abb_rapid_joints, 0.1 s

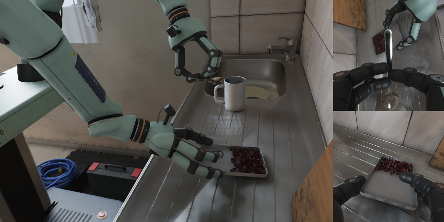R joints 2 62 7 114 159 64 -143, 752 -43 35, 84 30 -45, 38 -92 9, 85, tips 0 -59 176, 15 30 176, -15 68 177. L joints -15 34 -13 107 29 18 -42, 711 104 179, 42 -37 -83, -88 4 -47, 0, tips 0 13 159, 15 -8 160, -15 -8 160. Torso joints 541. Camera 865 -605 469, -32 82 -47, 94 31 -11
T_ROB_R: MoveAbsJ [1.9,61.9,7.2,114.2,158.6,63.8,-142.8], vmax, fine, tool0;
T_ROB_R: g_MoveTo 85.3;
T_ROB_R: Set_thumb [0.0,-58.7,176.4];
T_ROB_R: Set_index [15.2,30.5,175.6];
T_ROB_R: Set_middle [-15.2,67.7,177.3];
T_ROB_L: MoveAbsJ [-14.9,33.6,-13.1,107.2,28.9,18.2,-41.9], vmax, fine, tool0;
T_ROB_L: g_MoveTo 0.0;
T_ROB_L: Set_thumb [0.0,13.3,158.7];
T_ROB_L: Set_index [15.2,-8.3,160.3];
T_ROB_L: Set_middle [-15.2,-7.8,159.8];
Set_torso [540.8];

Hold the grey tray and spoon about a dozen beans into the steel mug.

T_ROB_R: MoveAbsJ [2.6,59.5,6.2,115.7,155.2,58.7,-140.6], vmax, fine, tool0;
T_ROB_R: g_MoveTo 70.6;
T_ROB_R: Set_thumb [0.0,-35.5,174.4];
T_ROB_R: Set_index [15.2,29.8,175.9];
T_ROB_R: Set_middle [-15.2,28.4,174.3];
T_ROB_L: MoveAbsJ [-15.0,33.6,-13.2,107.2,28.9,18.3,-41.9], vmax, fine, tool0;
T_ROB_L: g_MoveTo 0.5;
T_ROB_L: Set_thumb [0.0,11.5,157.9];
T_ROB_L: Set_index [15.2,-7.5,160.4];
T_ROB_L: Set_middle [-15.2,-4.7,157.6];
